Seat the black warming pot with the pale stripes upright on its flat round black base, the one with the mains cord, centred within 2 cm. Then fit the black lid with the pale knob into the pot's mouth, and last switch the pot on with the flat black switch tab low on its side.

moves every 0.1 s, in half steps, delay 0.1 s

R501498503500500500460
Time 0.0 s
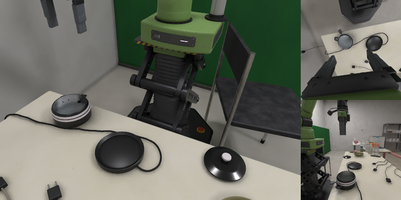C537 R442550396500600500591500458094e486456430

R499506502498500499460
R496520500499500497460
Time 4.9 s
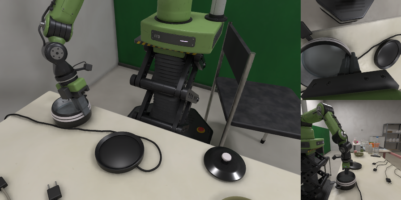C537 R444624390529595488587469461006e454514422

R539436466
R557440450
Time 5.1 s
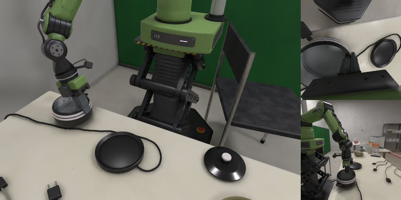C537 R446620389529595487586468461006e455510421

R572456438501500503500
R581476431
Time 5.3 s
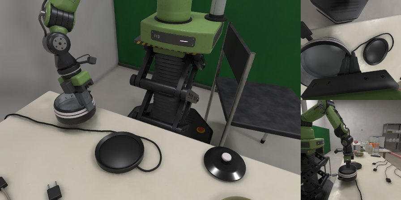C537 R452614384529595487586468461006e458504418

R584488430
R584494430
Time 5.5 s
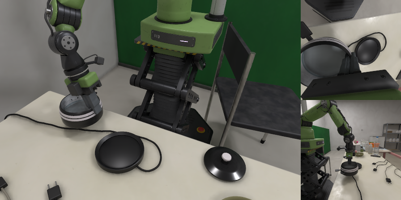C537 R461612376529595487586469460006e463501413

R582494430
R584496430
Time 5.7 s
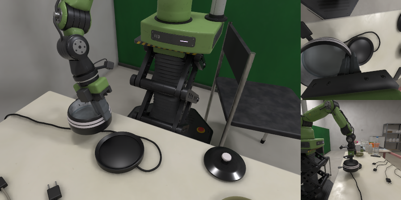C537 R470612369529595487586469460006e467501408

R581500431
R575506435
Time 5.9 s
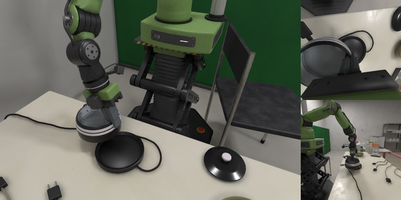C537 R479612361529595487586469460006e472502403

R565510444
R548510461
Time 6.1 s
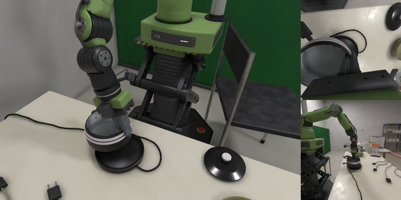C537 R487613354529595487586469461006e477504398

R526508478
R510502491
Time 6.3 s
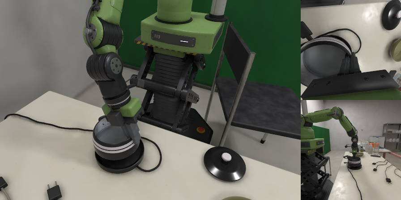C537 R493615349529595487586469461006e481507395

R503496499
hold
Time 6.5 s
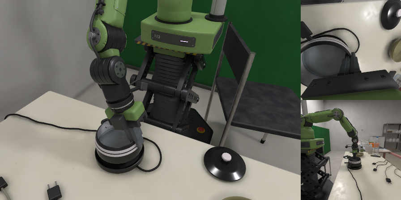C537 R494616348529595487586468461006e482508394

hold
R499494504500500504500
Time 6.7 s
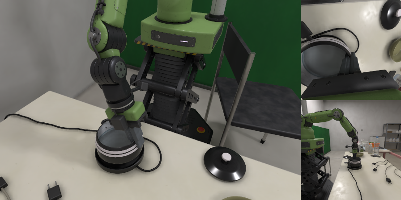C537 R494616348529595487586468461006e482508394

hold
R499498502
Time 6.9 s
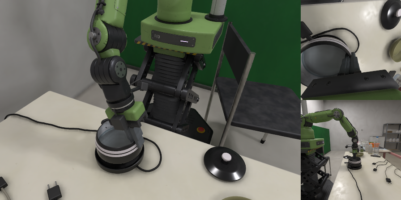C537 R494616348528595487586469461006e482508394

R497506501
R499514504
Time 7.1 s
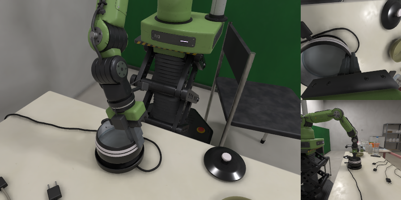C537 R494616348528595487587469461006e482508394

R499518504
R499518502
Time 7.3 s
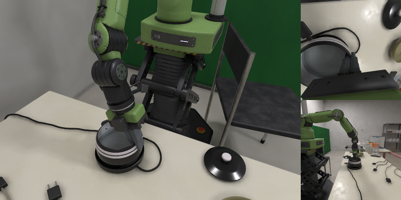C537 R494618348528595487587469461006e482509394

R499512502
R499508502500500500531
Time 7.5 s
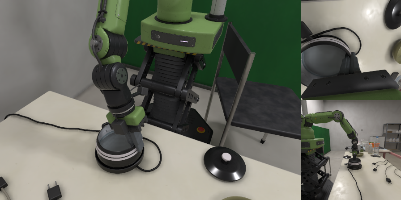C537 R494621348528595487587469461006e482512394

R499502502
hold
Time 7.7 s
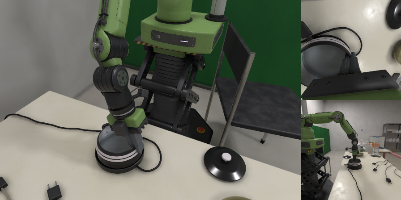C537 R494622348527595487587470461006e483513393

hold
hold
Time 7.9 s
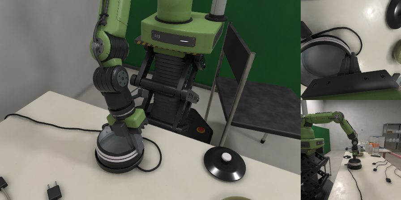C537 R494622348527595487587470460006e483513393

hold
hold
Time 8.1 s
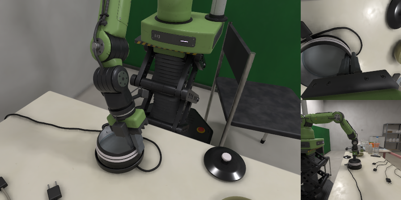C537 R494622348527595488587470460016e483513393

hold
hold
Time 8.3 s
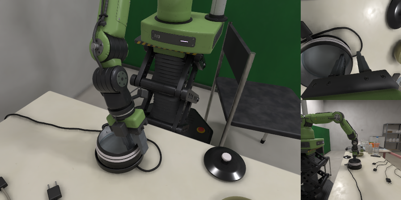C537 R494622348528595487587469461037e482513393

hold
hold
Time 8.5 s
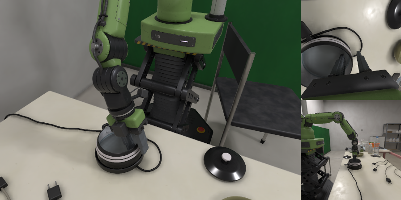C537 R494622348528595487587469461037e482513393

hold
R497484503
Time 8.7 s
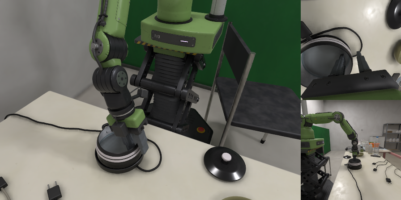C537 R494622348528595487587469461037e482513393

R493466506
R492442510503500503500
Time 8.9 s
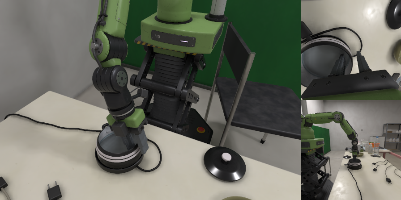C537 R494621348528595487587469461037e482512394

R502430512504500506516
R535444505505500509500
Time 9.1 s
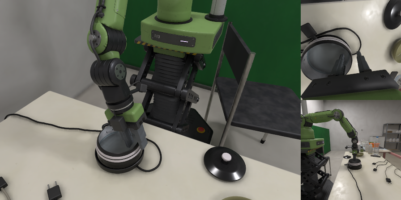C537 R493616349527595488587470460037e482507394

R569468500504500510500
R594488497504500510500
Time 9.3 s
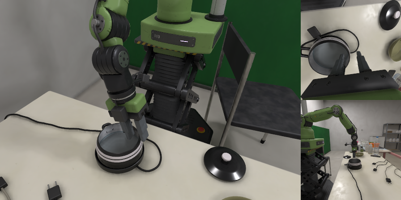C537 R496609349524596489588473460037e485500394

R603498496506500511500
R603502496506500511500
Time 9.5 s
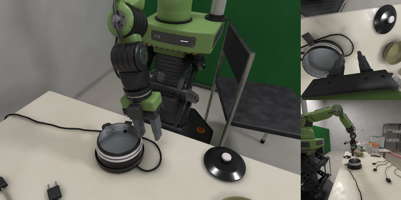C537 R505608349521597490589477460048e492497392

R604502494506500513500
R603502496504500512500
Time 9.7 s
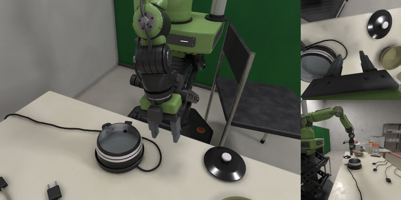C537 R516609348516598493589482459053e501497389

R603504496504500510500
R601506495504500510500
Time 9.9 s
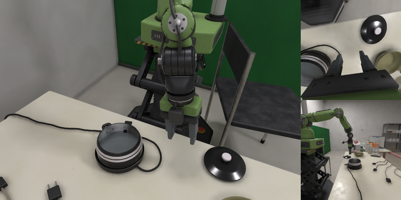C537 R527609348512599494590487459053e510497386

R599512495506500511500
R597522496506498511500
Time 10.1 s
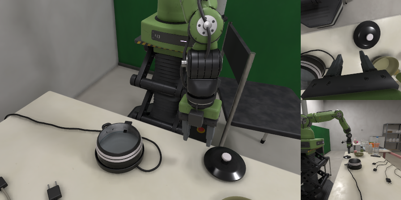C537 R538610347508600496591491458053e520499385

R588528496504498510500
R561526499501500507500
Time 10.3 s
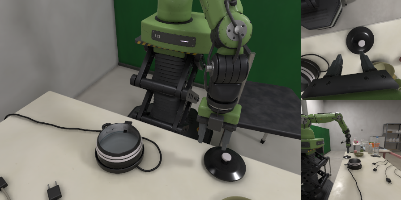C537 R549613346504600499591496459053e530503384

R535520499500500504500
R513510501
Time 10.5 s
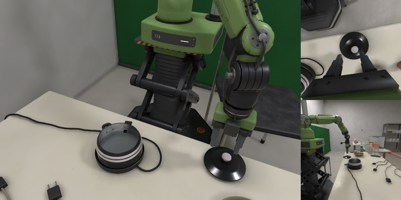C537 R556616346501600500591499459053e537508384

R506502502
hold
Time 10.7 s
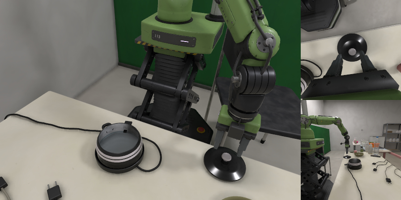C537 R558618346500600500591500459053e539510384

R499498502
hold
